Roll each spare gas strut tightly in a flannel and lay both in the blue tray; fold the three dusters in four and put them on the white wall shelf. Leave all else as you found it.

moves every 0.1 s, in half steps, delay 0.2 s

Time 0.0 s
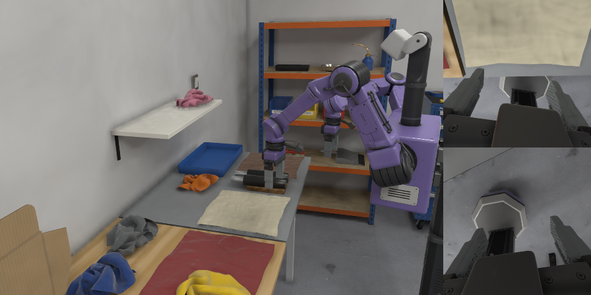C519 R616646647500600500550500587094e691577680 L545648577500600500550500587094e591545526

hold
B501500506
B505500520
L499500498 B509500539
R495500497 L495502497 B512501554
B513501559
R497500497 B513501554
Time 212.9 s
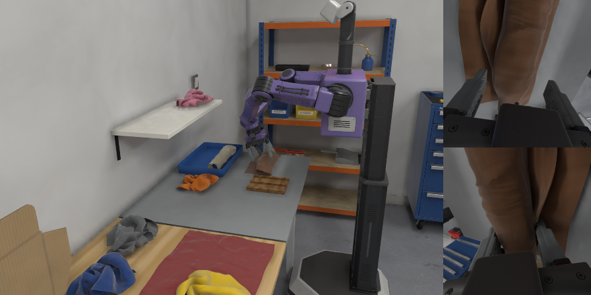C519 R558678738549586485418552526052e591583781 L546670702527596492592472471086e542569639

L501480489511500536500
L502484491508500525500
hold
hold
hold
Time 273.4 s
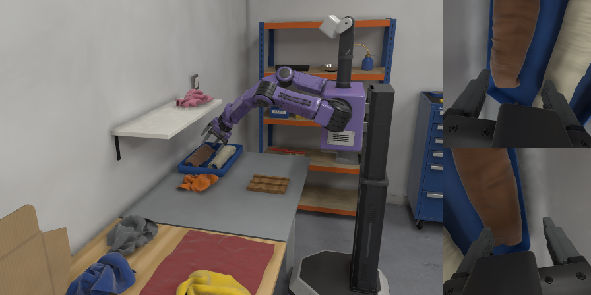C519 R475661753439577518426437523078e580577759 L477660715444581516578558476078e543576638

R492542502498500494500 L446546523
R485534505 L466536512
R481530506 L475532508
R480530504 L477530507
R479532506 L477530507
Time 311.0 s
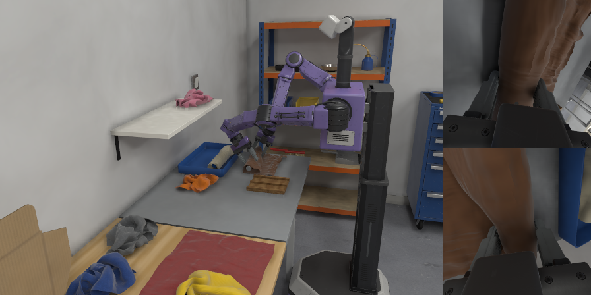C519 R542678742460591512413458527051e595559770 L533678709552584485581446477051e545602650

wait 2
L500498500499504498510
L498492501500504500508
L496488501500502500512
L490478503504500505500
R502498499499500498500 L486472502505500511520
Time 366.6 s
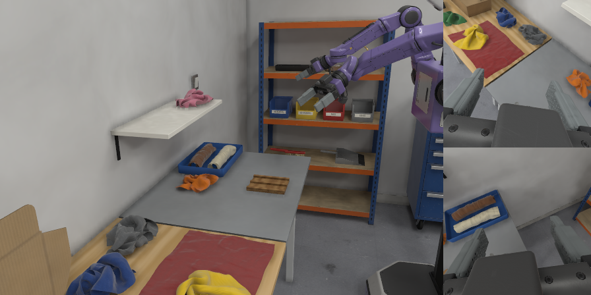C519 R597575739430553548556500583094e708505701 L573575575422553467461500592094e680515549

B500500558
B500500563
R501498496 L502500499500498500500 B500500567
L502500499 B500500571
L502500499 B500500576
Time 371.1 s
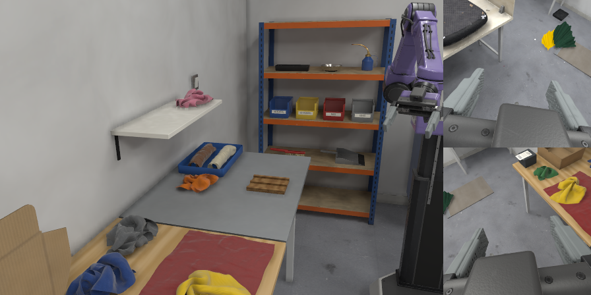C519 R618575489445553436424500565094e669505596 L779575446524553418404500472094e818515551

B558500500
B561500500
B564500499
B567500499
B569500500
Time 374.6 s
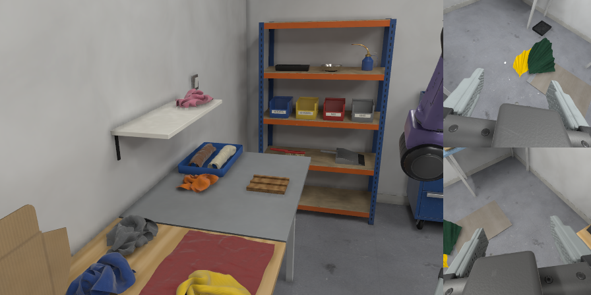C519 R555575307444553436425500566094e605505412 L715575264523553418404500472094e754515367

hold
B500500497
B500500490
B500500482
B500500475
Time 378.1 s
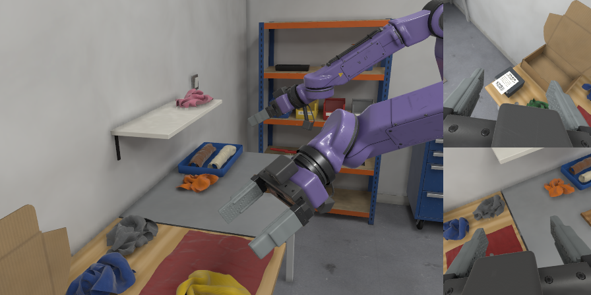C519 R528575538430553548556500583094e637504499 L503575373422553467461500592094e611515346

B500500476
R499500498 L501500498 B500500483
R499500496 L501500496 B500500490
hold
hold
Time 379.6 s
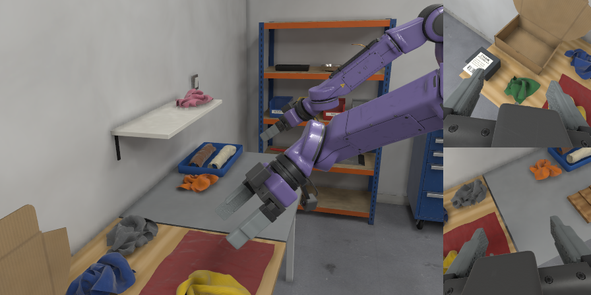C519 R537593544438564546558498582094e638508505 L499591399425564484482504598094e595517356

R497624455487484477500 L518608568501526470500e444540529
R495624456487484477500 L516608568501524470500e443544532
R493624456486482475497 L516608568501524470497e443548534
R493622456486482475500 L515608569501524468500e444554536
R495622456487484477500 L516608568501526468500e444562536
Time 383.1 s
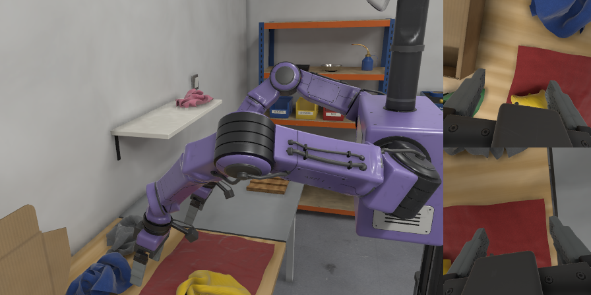C519 R472658536464593510526500596091e547547545 L448648449470595508527500596091e508549392

hold
hold
hold
L547496503498500494500
L590494506496502487500
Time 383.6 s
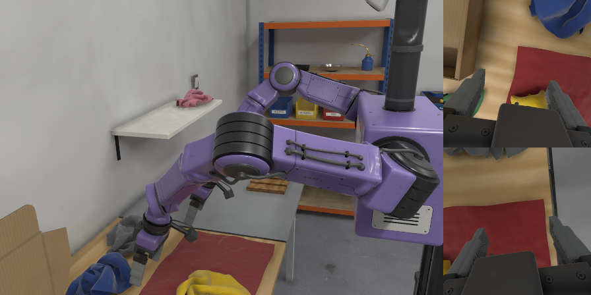C519 R471658536464593510526500596091e547547545 L448649450470595508527500596091e508549392

L624490508494502481500e519458488
L636486509494502479500e519460488
L640486508494502479500e519462492
L640488508494502479500e518462497
L638490508494502479500e518466503
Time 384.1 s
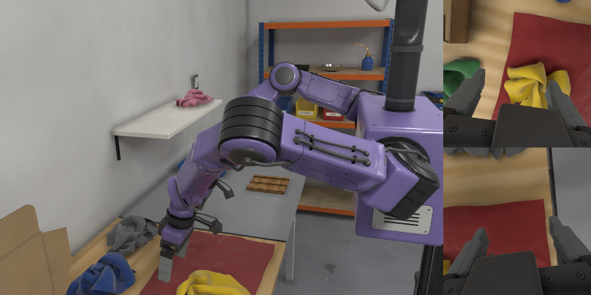C519 R471658536464593510526500596091e547547545 L468647451480598506528500596091e510542390

L639490510493502477500e516468506
L639488510493502477500e515472508
L634488507494502479500e514474510
L595490504495500485500
L553494503
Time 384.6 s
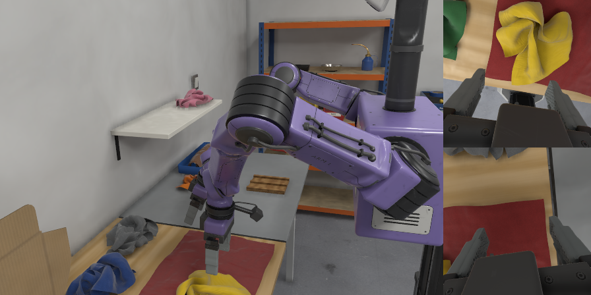C519 R471658536464593510526500596091e547547545 L496645453495600501529500596091e514535391

hold
hold
hold
L500500500
hold
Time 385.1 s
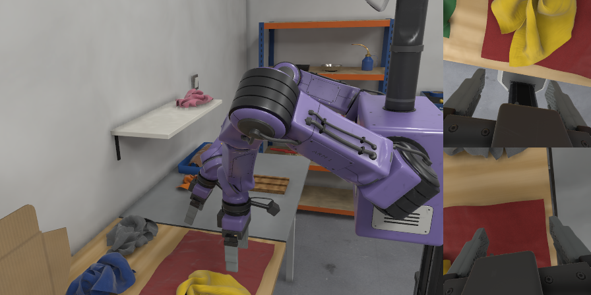C519 R471658536464593510526500596091e547547545 L506644454500600500529500596091e515532392

R497498497501498502500
R489494493500494506500
R481488487500490513500e501498502
R473482479499484517500e504496505
R467476468498478521500e504496505
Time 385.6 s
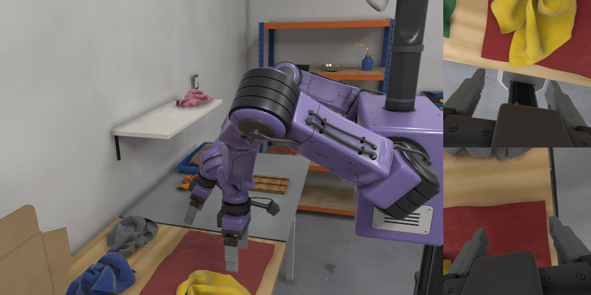C519 R470658536462592509525500597091e547547545 L506644454500600500529500596091e515533392

R465470454497472524500e503494503
R465464440494466527500e505490503
R468460422490460528500
R478458406487452525500e506490505
R495458393484446522500e506490506
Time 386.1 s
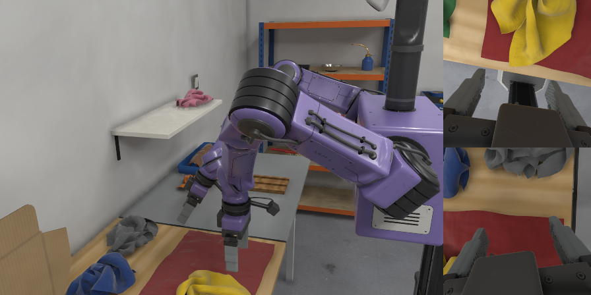C519 R463652527447585499506505600091e548545546 L506644454500600500529500596091e515533392

R513460383482440516500e508488506
R538466378484434509500e509490508
R560470380486430502500e509490510
R583480389490428495500e509488510
R603490406498428486500e509488508
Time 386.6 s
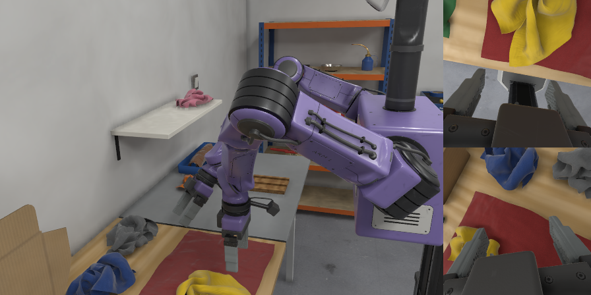C519 R465644504443575466464515592091e549543546 L506644454500600500529500596091e515533392

R616500427506428479500e508488506
R623510457516432476500e508490506
R621516484526436475500e508490506
R610520512535442477500e508490506
R596520534542448479500e508490506
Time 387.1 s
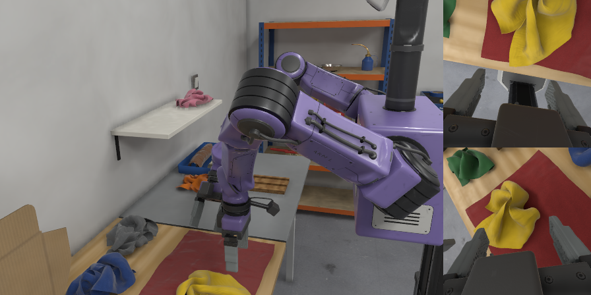C519 R487643487476581446426520564091e551540548 L506644453500600500529500596091e515532392

R576518552545456484500e507490504
R559516564547462490500e507492504
R539510568547468496500e507492504
R525506568546474501500e505494503
R510500562541480504500e504494501
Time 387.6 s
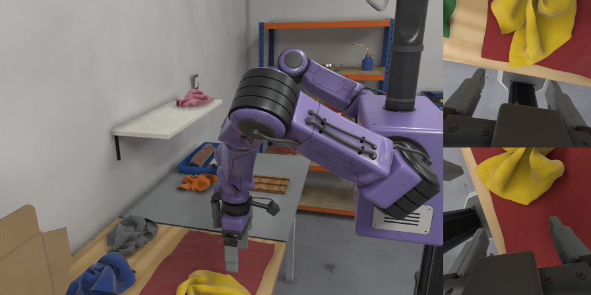C519 R505647495502595470410515540091e553538549 L506644453500600500529500596091e515533392

R502498554535486506500e502496501
R498496542529490506500e502496499
R497496530521492506500e502496499
R497496518
hold
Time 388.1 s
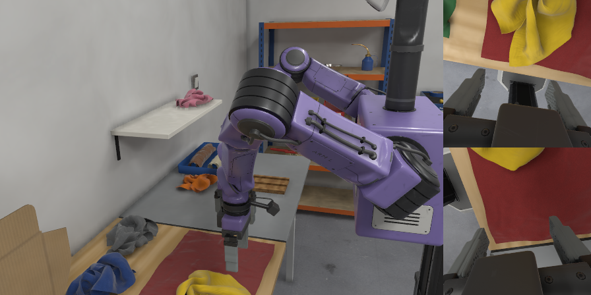C519 R507647507501600496405502531091e554537550 L506644454500600500529500596091e515533392

hold
R500500500
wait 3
L493526512500490500493
L487552527500478500500
L482574537500468500493e470540568
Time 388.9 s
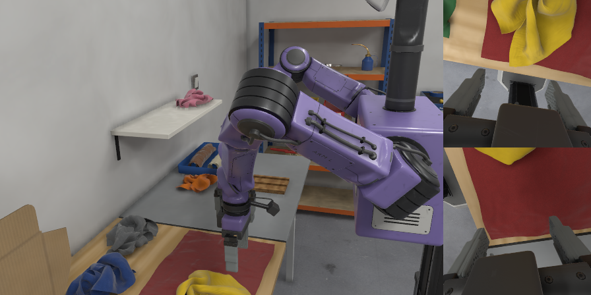C519 R506646508500600500404500529091e555537550 L506644454500600500529500596088e515533392

L479578542500464500500e471546569
L479580542502464499493e474552566
L482578537502466501500e480552565
L487570527501476502492
L490562516
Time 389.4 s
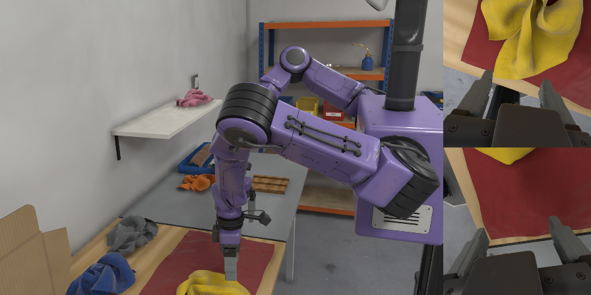C519 R506647509500600500404500529091e555536550 L502659461501600500506500600070e510540405

L494556506
L495554504
L495552504
L496548501e491538513
L496534501
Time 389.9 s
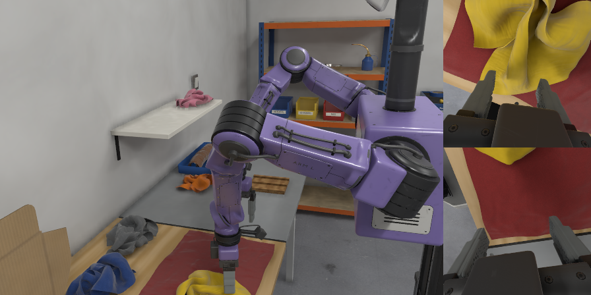C519 R506646508500600500404500529091e555536550 L500672464500600500498500600062e508549414

L498518501
hold
hold
hold
L502500499502500499497
L500500500502500499496
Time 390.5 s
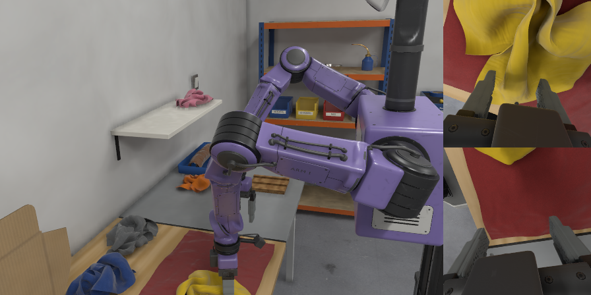C519 R506646508500600500404500529091e555537550 L499677464500600500498500600062e506555416

L500500500500500500497
hold
L502500499500500500497
hold
L500500500500500500497
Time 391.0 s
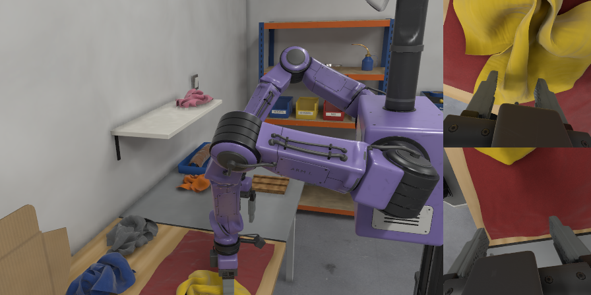C519 R506646508500600500404500529091e555537550 L499678464500600500499500600052e506555415

hold
L500500500500500500497
hold
L500498500500500500497
L500498500
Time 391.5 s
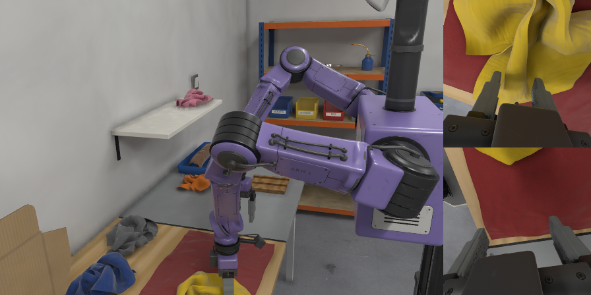C519 R506646508500600500404500529091e555537550 L499678464500600500498500600046e506555415

L500500500500500500497
hold
L500500500500500500497
hold
L500500500500500500497
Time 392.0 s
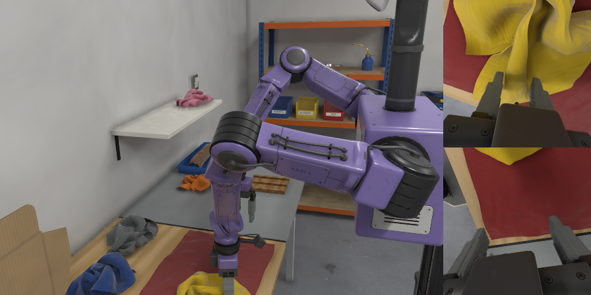C519 R506646508500600500404500529091e555537550 L499678464500600500498500600037e506555415

hold
L500500500500500500497
hold
L500500500500500500497
hold
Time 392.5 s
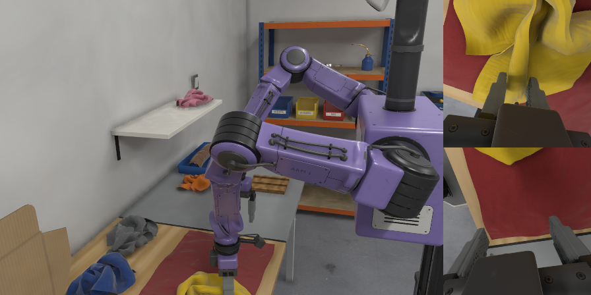C519 R506646508500600500404500529091e555537550 L499678464500600500498500600031e506555415

L502500499500500500497
hold
L500498500500500500497
hold
L500500500500500500497
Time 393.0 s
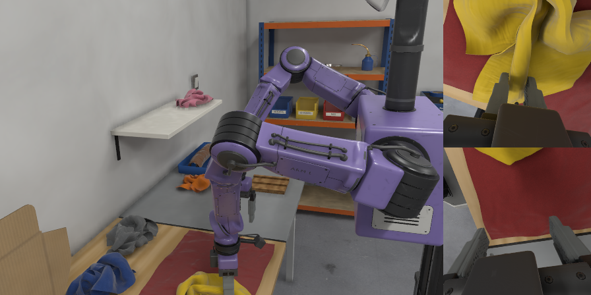C519 R506646508500600500404500529091e555537550 L499678464500600500498500600022e506554415

hold
L500500500500500500497
hold
L500500500500500500497
hold
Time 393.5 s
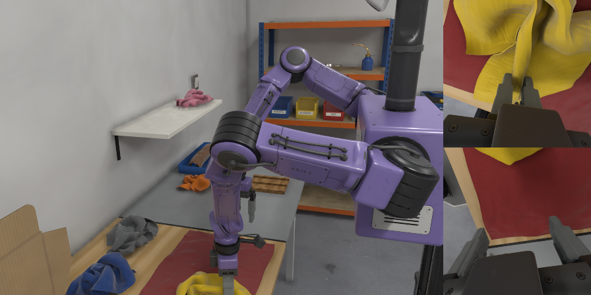C519 R506646508500600500404500529091e555537550 L499677464500600500498500600016e506554415

L500500500500500500497
hold
L500500500500500500497
hold
L502500499500500500497
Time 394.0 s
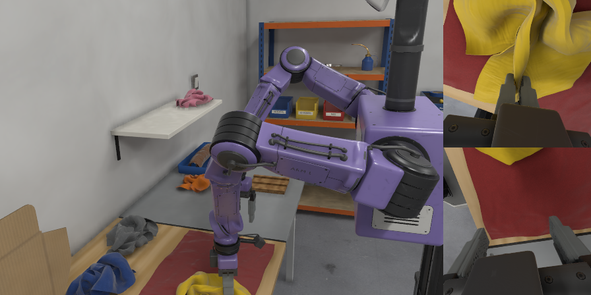C519 R506646508500600500404500529091e555537550 L499677464500600500498500600005e506554415

hold
hold
hold
R498498513496500501500 L498484501
R495496525490500503500 L498470501500500500504
R492496536487500504500 L498460501
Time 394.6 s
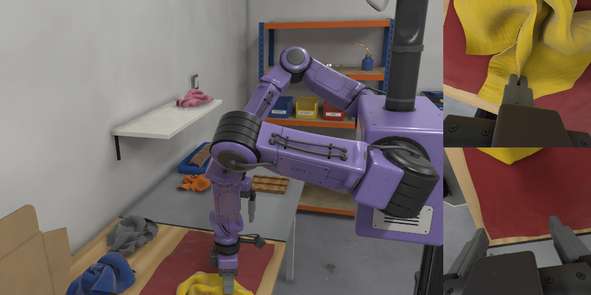C519 R506646508500600500404500529091e555537550 L499678464500600500498500600002e506554415

R493496540485500505500 L499456502
R491494540485500505500 L498456501e504474480
R491494538485500505500 L498454501e506474477
R486494531485498505500 L498444501500502500500e509468474
R483496526485496507500 L499430502500506500500e512460471
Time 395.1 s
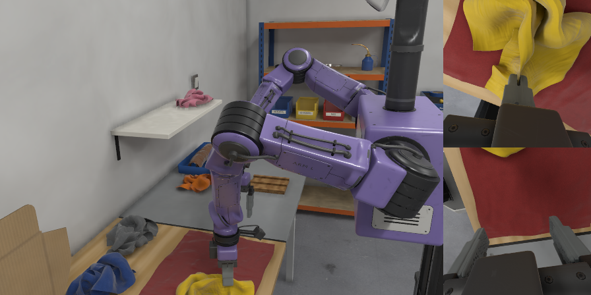C519 R505646515497600491404500529091e559539559 L499670464500600500499500600002e508549413

R481494520483494507500 L497418503500508500500e515456468
R479494519483494507500 L497416503500510500500e517456466
R479494519483494507500 L497416503500508500500e517458468
R477494520484494509500 L497416503499508498500e519460467
R479494519484494509500 L497414503499508498500e520462469
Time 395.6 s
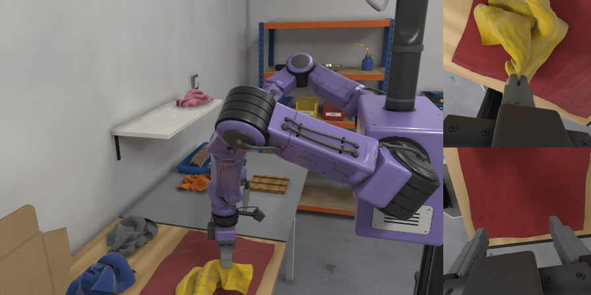C519 R501644520494598479404499526091e564544568 L498656465500600501502499600002e510541407

R479494519484494509500 L497414503499510498500e520466469
R479492519483494507500 L497414503498510501500e522466470
R479492519483494507500 L497416503498508501500e521468473
R479492519481494508500 L497416503498508501500e523470474
R479492519481494508500 L497414503500508500500
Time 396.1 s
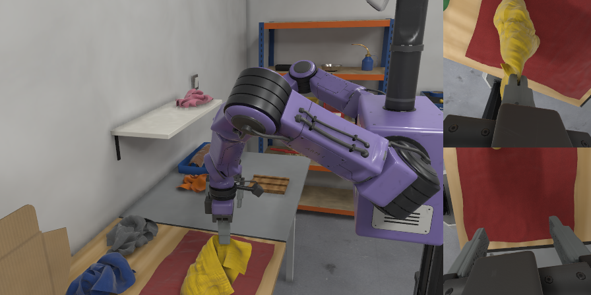C519 R497643525489594467403496522091e568550575 L498637465500600501509499600002e514533400

R479494519483494507500 L497414503500508500500
R479492519484494509500 L497414503500508500500
R479492519484496509500 L497416503499508498500e519476482
R479494521484496509500 L497416503499510498500e518480482
R479494519483494507500 L497416503500510500500e518480484
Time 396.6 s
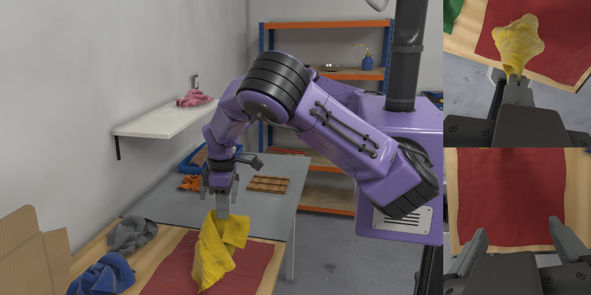C519 R492641529486588455402494518091e571558579 L497619466500600500514500599002e520526395

R479494519483494507500 L497420503500508500500e519480488
R487494512 L499442502500506500500e515486493
R494496508493498504500
R499498502 L500490500
hold
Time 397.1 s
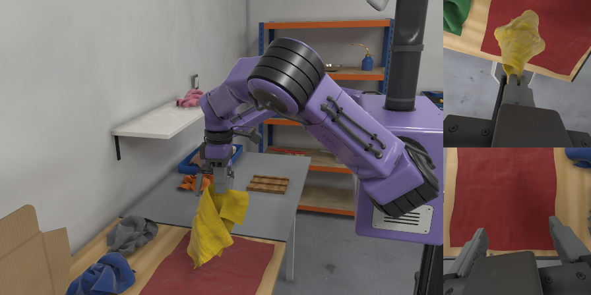C519 R488640533483582445402491515091e572563581 L496603467500600501520499598002e524522391

hold
hold
hold
hold
L502502499
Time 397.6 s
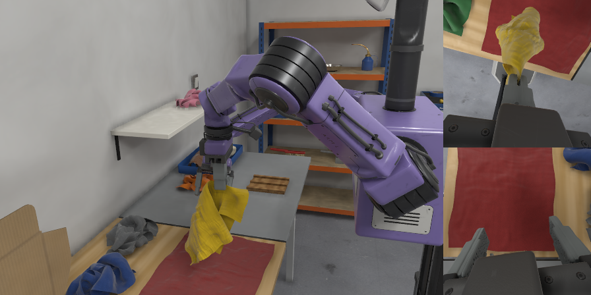C519 R488640533483581444402490515091e573564582 L496601467500600501521499598002e524522391

hold
hold
hold
hold
hold
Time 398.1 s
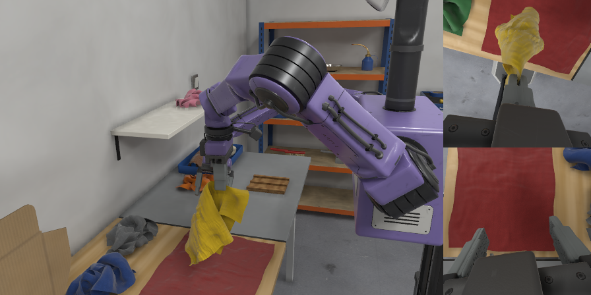C519 R488640533483581444402490515091e573564582 L496602467500600500521499598002e524522391

hold
hold
hold
hold
hold
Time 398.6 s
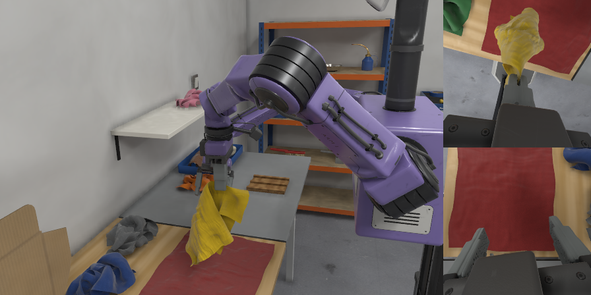C519 R488640533483581444402490515091e573564582 L497602467500600501521499598002e524522391

hold
R513494496503516497497 L493500504
R526486490505530496500 L487500506
R540482486507540496500 L484500509
R543480485507544496500 L484498509
R545480484507544496500e542442506 L482498510
R543478485507546496496e535436498 L480500510
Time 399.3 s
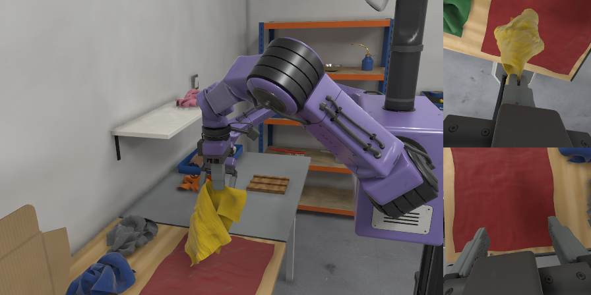C519 R491638532477583449404491528088e577559583 L495602468500600500521500598002e523522392

R543480485507544496500e528428489 L480500510
R543480485507544496500e520416475 L480500510
R545480484506544494500e511404459 L482498510
R546478486506546494500e503392441 L482500510
R546478486506546494500e496382418 L481500508
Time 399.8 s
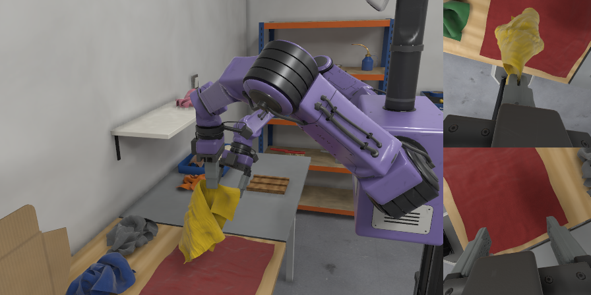C519 R500634529464586463418491557084e584545583 L491602470500600500521500598002e522523395

R543480489507544496497 L481500508
R531488493505532496500e485396390 L487500506
Re483426403
R506498500e484454427
Re486472448
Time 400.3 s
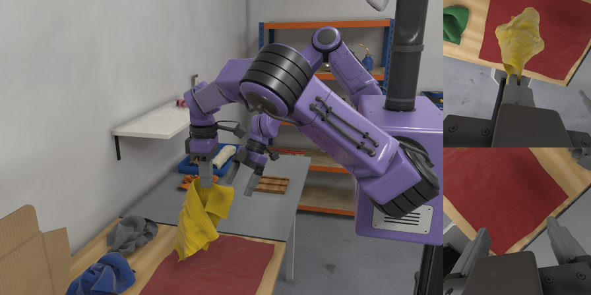C519 R509630526458588479439490579084e583521565 L487602472500600500521500598002e520524398

Re490480461
hold
Re492490475
hold
Re493492477
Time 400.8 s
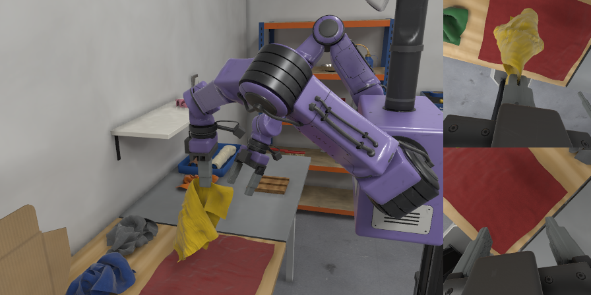C519 R510630526458589480442490580081e581514553 L487602472500600500521500598002e520525398

hold
Re496494480
hold
Re495494483
hold
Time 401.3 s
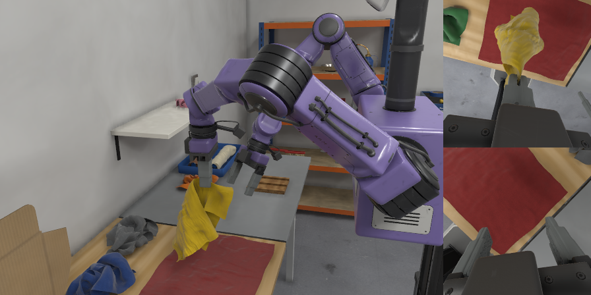C519 R510630526458589481441490580081e580513549 L487602472500600500521500598002e520525398

Re495494483
hold
R504498499500504500500e497492476 L498500501
R512492492504516499500e505482455 L491500505
R523486485504530499500 L485500511
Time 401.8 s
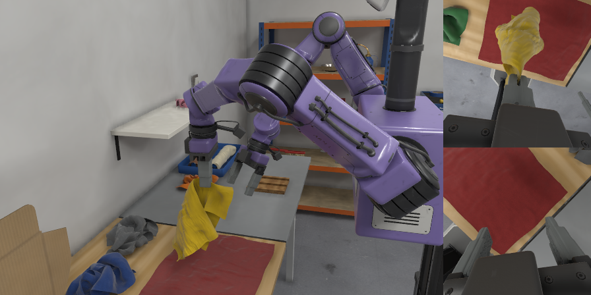C519 R510630526458589481441490580081e579512546 L487602472500600500521500598002e520525398

R523482472501536504500 L478500517501500502500
R519480465497538511500e522486489 L475498522502500506500
R513482459494538516500 L471498528502500508500
R506482458493538517500 L470498532502500508500
R504482457491538517500 L469500535502500508500
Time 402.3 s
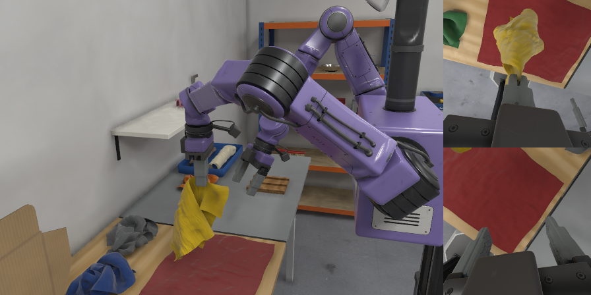C519 R513627522454588490458488590081e581507538 L484602474499600501521499598002e519526401

R503480453491536519500 L468500533502500508500e490516528
R502478451491536519500 L468500531502500508500
R504478451493536519500 L468500531502500508500
R503480453493536519500 L468500531502500508500
R505482455493536519500 L470500532502500508500
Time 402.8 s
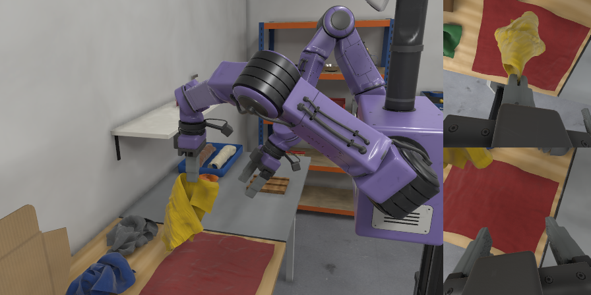C519 R514623513441581500485490598081e582508541 L477602481494600502521499598002e518528407

R503480455491536519500 L470500532
R503480455491536519500 L468498533502500506500
R504480453491536519500 L468498531502500508500
R506482456493534519500 L471500528
R505488469495524512500 L481500518502500506500
